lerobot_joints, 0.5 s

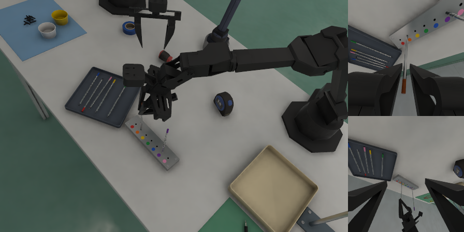R joints 62 3 104 -15 43 28, 312 -77 166, 40 36 -84, -68 73 0, 66. L joints 44 33 64 0 54 2, 497 44 129, 35 -33 -88, 67 74 -2, 13. Camera 785 295 713, -48 -25 -84, -63 77 14
{"right_j1.pos": 61.9, "right_j2.pos": 2.9, "right_j3.pos": 104.0, "right_j4.pos": -15.4, "right_j5.pos": 42.9, "right_j6.pos": 27.6, "right_grip.pos": 100, "left_j1.pos": 44.3, "left_j2.pos": 33.3, "left_j3.pos": 64.1, "left_j4.pos": -0.3, "left_j5.pos": 53.9, "left_j6.pos": 2.4, "left_grip.pos": 19}

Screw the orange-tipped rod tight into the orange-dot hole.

{"right_j1.pos": 61.9, "right_j2.pos": 2.9, "right_j3.pos": 104.0, "right_j4.pos": -15.4, "right_j5.pos": 42.9, "right_j6.pos": 27.6, "right_grip.pos": 100, "left_j1.pos": 52.4, "left_j2.pos": 45.8, "left_j3.pos": 44.0, "left_j4.pos": -25.8, "left_j5.pos": 76.8, "left_j6.pos": 63.2, "left_grip.pos": 19}
